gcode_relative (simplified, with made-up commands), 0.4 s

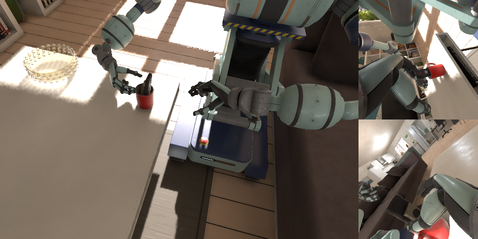R 223 -434 129, -2 98 -19, 100 2 -2, 70, tips 15 4 124, 23 89 126, 6 89 126, -10 40 66. L 326 -171 209, 29 -80 -52, 94 33 2, 76, tips 15 -1 124, 24 -92 125, 7 -92 125, -10 -40 66. Camera 799 -153 761, -57 -8 -82, -23 97 7

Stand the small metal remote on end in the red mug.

T1 G91 G1 X1.1 Y-53.6 Z50.2 A0.0 B0.0 C0.0 S70.3
T2 G91 G1 X0.0 Y0.0 Z0.0 A0.0 B0.0 C0.0 S76.0
